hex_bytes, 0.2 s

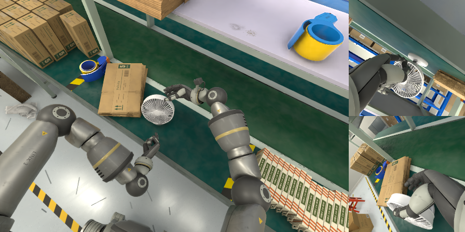R -3 538 385, -94 30 -16, -2 42 91, 55, tips 13 4 104, 18 72 105, 3 72 105, -10 73 103, -23 73 92. L -85 631 247, -39 0 92, -84 -41 -36, 0, tips 28 -65 79, 24 -92 102, 4 -34 54, -8 -32 50, -19 -31 46. Camera 710, 5 88 47, 100 -5 0

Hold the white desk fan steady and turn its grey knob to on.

8B07CF6B68008008001B17F87B180080B85D80280084D8018008587F57FF84A7E57B4844748800800800FFF800800800800800800800800800800800800800800800
